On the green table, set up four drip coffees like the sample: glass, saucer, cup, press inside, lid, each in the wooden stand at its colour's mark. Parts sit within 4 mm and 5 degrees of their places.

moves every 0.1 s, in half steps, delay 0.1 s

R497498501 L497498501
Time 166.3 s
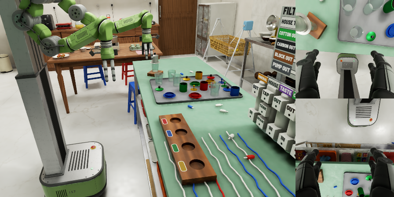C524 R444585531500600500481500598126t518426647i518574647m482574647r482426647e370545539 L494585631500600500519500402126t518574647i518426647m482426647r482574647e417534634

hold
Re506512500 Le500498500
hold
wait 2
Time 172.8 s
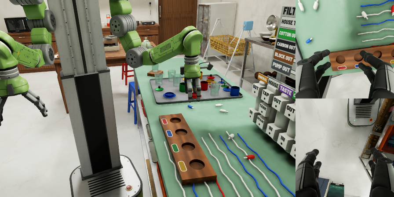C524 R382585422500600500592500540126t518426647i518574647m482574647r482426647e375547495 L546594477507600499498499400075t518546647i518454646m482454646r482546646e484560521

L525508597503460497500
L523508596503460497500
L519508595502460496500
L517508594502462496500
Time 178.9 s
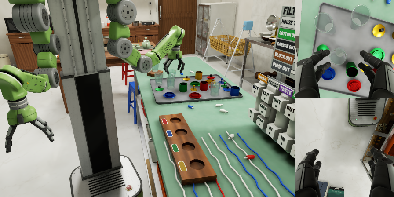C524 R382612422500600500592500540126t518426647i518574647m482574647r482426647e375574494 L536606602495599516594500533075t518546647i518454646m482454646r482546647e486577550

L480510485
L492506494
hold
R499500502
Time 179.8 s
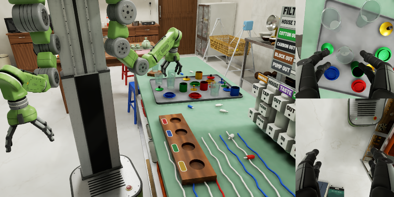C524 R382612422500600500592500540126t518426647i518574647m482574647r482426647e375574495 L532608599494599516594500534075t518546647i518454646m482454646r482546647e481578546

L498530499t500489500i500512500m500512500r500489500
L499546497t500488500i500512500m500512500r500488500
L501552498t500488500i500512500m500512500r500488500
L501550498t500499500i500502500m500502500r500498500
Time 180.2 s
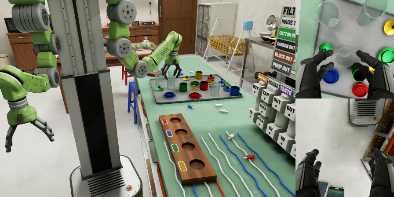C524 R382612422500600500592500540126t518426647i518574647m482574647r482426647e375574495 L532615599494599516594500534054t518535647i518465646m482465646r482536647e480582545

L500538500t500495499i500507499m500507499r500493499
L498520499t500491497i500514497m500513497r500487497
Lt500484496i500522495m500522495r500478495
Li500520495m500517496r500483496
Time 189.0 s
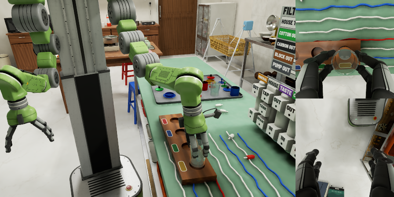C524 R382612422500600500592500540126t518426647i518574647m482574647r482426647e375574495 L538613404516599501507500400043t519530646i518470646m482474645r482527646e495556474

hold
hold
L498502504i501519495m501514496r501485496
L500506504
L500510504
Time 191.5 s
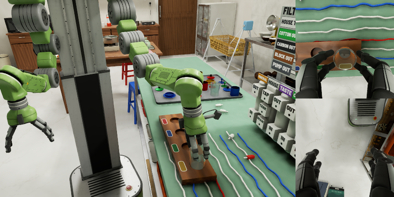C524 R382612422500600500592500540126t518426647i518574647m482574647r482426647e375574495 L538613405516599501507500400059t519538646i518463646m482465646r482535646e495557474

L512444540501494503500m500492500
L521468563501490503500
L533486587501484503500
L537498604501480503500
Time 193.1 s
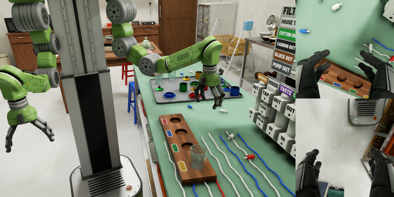C524 R382612422500600500592500540126t518426647i518574647m482574647r482426647e375575495 L566605480506600504560499420075t519546646i518454646m482454646r482546646e499567513

L538502607499470502500
L538502607499470502500
L538502607499472502500
L538502607500472500500
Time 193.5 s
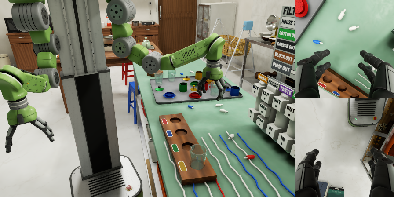C524 R382612422500600500592500540126t518426647i518574647m482574647r482426647e375575495 L574605502503600504576500435075t519546646i518454646m482454646r482546646e502568521

L538502607500472500500
L538502607499472502500
L536502606497474501500
L536502606498474499500
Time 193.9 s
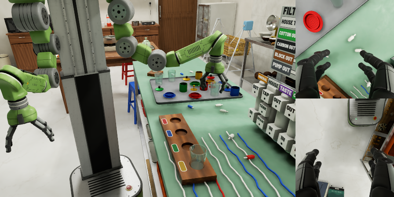C524 R382612422500600500592500540126t518426647i518574647m482574647r482426647e375575495 L582606522502600503586500449075t519546646i518454646m482454646r482546646e508567529

L536502606498474499500
L536502606500476500500
L536500606498478499500
L534500601498478499500
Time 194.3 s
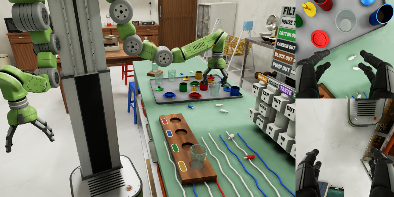C524 R383612422500600500592500540126t518426647i518574647m482574647r482426647e375575495 L591607547500600501595500467075t519546646i518454646m482454646r482546646e516564538

L531500593498480499500
L522502572501486498500
L515500547501492498500
L506500522501496498500
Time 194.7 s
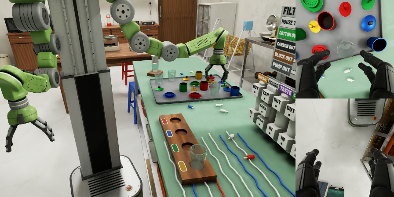C524 R383612422500600500592500540126t518426647i518574647m482574647r482426647e375575495 L597608564499600500598501480075t519546646i518454646m482454646r482546646e523560547

L501496507
hold
hold
hold
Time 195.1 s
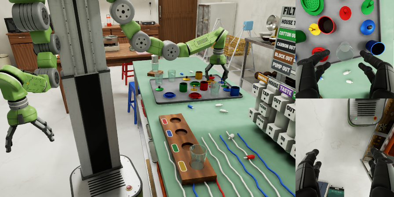C524 R382612422500600500592500540126t518426647i518574647m482574647r482426647e375575495 L598608566500600500598500481075t519546646i518454646m482454646r482546646e524559548

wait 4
L496498498
hold
hold
L498500499t500499500i500501500m500501500r500499500
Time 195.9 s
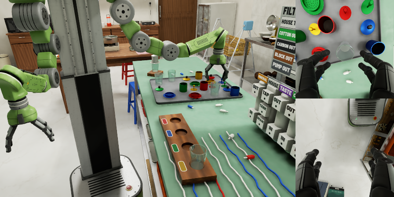C524 R382612422500600500592500540126t518426647i518574647m482574647r482426647e375575495 L598608565500600500598500481075t519546646i518454646m482454646r482546646e524559548

L498512499t500494500i500506500m500507500r500493500
L498526499t500488500i500512500m500512500r500488500
L497542501t500488500i500512500m500513500r500487500
L497550501t500488500i500512500m500512500r500488500
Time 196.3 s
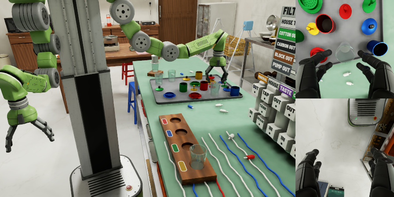C524 R382612422500600500592500540126t518426647i518574647m482574647r482426647e375575495 L598612565500600500598500480059t519537647i518462646m482461646r482538646e524560548

L496548500t500499500i500502500m500501500r500499500
L496536498t500496499i500507499m500506499r500494499
L496518498t500492498i500513497m500512497r500488497
L497504501t500484496i500522494m500522494r500478494
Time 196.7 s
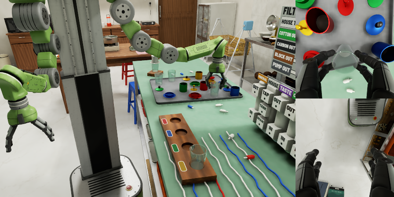C524 R383612422500600500592500540126t518426647i518574647m482574647r482426647e375575495 L598621565500600500598500481048t519532646i518468646m482468646r482532646e523563547

Li500519495m500517496r500482496
Lr500484496
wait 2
L498484499
L496470498
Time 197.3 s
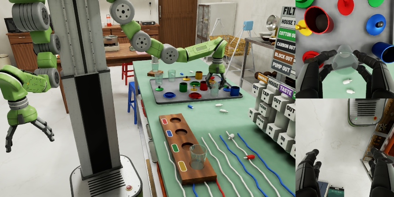C524 R383612422500600500592500540126t518426647i518574647m482574647r482426647e375575495 L598621565500600500598500481040t519528646i518472646m482473645r482527645e523563547

L493452491500502500500
L488444478500504500500
L477454451500510500500
L465472429499514502500
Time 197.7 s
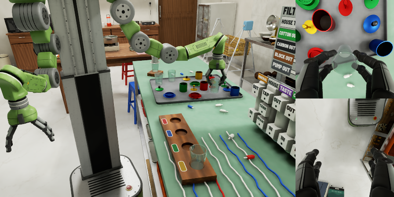C524 R383612422500600500592500540126t518426647i518574647m482574647r482426647e375575495 L597613563501600500598500479040t519528646i518472646m482473645r482527645e522562546

L455486410499518502500
L452492402499522502500
L450496397499524502500
L450496397499524502500
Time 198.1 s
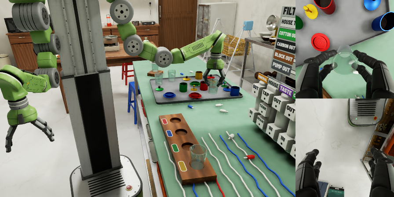C524 R382612422500600500592500540126t518426647i518574647m482574647r482426647e375575495 L589610546501600500594500467040t519528646i518472646m482473645r482527645e514566539

L449494399499524502500
L449494399497526501500
L450494397497528501500
L450496397499528502500
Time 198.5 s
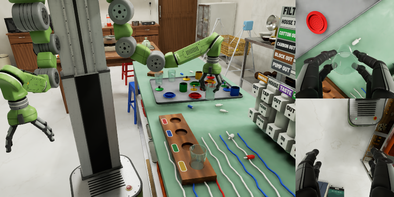C524 R383612422500600500592500540126t518426647i518574647m482574647r482426647e375575495 L580609527500600500588500453040t519528646i518472646m482473645r482527645e505569531

L449496399499530502500
L449496399499530502500
L449494399498530499500
L451494399498530499500
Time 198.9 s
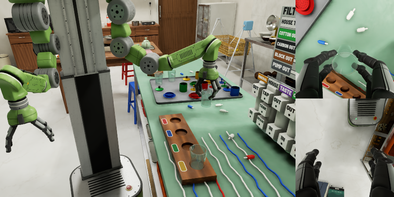C524 R383612422500600500592500540126t518426647i518574647m482574647r482426647e375575495 L570608506500600500577500436040t519528646i518472646m482473645r482527645e498570524

L450494401499530502500
L451494399499530502500
L451494399497530501500
L451496399497530501500
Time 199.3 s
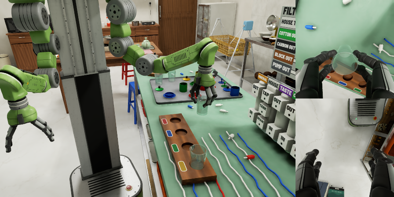C524 R382612422500600500592500540126t518426647i518574647m482574647r482426647e375575495 L560608485500600501561501421040t519528646i518472646m482473645r482527645e495569518

L450496401497530501500
L450498401498530499500
L453496400498528499500
L453498400498526499500
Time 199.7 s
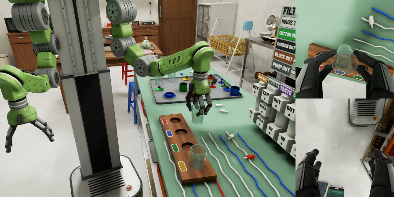C524 R382612422500600500592500540126t518426647i518574647m482574647r482426647e375575495 L549607463500600500542500409040t519528646i518472646m482473645r482527645e493568510

L452498402497526501500
L453500405497524501500
L460506418498520499500
L470516438498514499500
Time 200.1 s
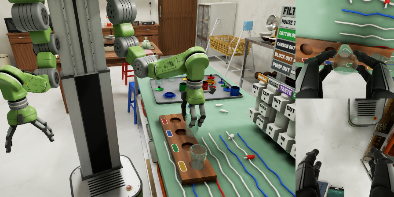C524 R382612422500600500592500540126t518426647i518574647m482574647r482426647e375575495 L538608440500600500522500402040t519528646i518472646m482473645r482527645e493566499

L480524464498508499500
L490522483498504499500
L497514497
hold
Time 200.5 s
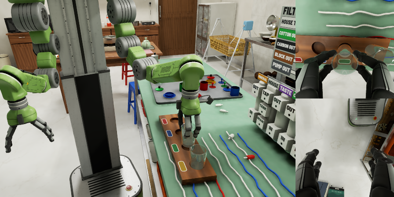C524 R382613422500600500592500540126t518426647i518574647m482574647r482426647e375575495 L534612430500600501515501401040t519528646i518472646m482473645r482527645e493566493

hold
hold
hold
hold
hold
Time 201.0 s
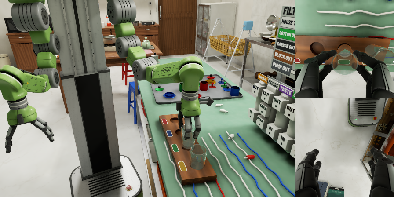C524 R382612422500600500592500540126t518426647i518574647m482574647r482426647e375575495 L534613430500600500515500401040t519528646i518472646m482473645r482527645e492567493

hold
hold
L500498504
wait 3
L499500502
L500504504
L500508504
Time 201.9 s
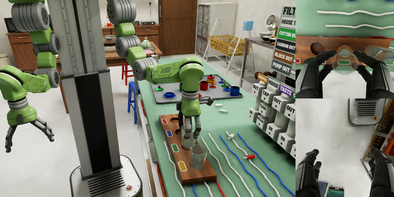C524 R382612422500600500592500540126t518426647i518574647m482574647r482426647e375575495 L534613431500600500515500401040t519528646i518472646m482473645r482527645e492567494

L498508504
L499508502
L499508502
L499510502
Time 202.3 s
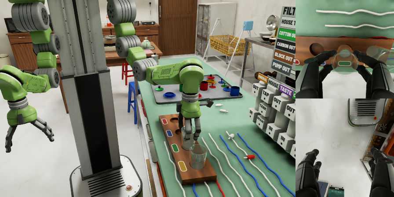C524 R382612422500600500592500540126t518426647i518574647m482574647r482426647e375575495 L534616431500600500515500401040t519528646i518472646m482473645r482527645e492568494

L498514504
L499498502
hold
hold
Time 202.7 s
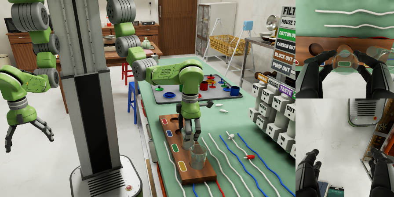C524 R382612422500600500592500540126t518426647i518574647m482574647r482426647e375575495 L534616431500600500515500401040t519529646i518472645m482474645r482527646e493568494

hold
hold
hold
hold
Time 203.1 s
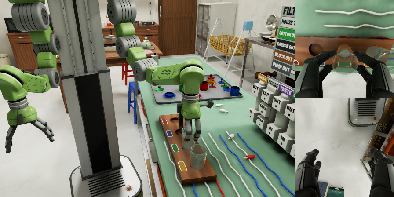C524 R382612422500600500592500540126t518426647i518574647m482574647r482426647e375575495 L534616431500600500515500401040t519528646i518472646m482473645r482527646e492568494

L498500504
L499504502i501517496m501516496r501484495
L499506502
L499506502
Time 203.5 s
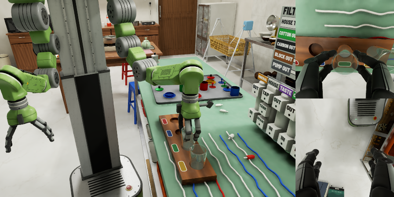C524 R382612422500600500592500540126t518426647i518574647m482574647r482426647e375575495 L534616431500600500515500401040t519528646i518472646m482473645r482527646e492568494

L499504502
L499504502
L499506502
L499506502
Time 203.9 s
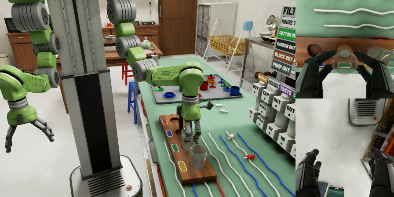C524 R382612422500600500592500540126t518426647i518574647m482574647r482426647e375575495 L534618431500600500515500401040t519528646i518472646m482473646r482527645e492569494

L499506502
L499506502
L497508503
hold
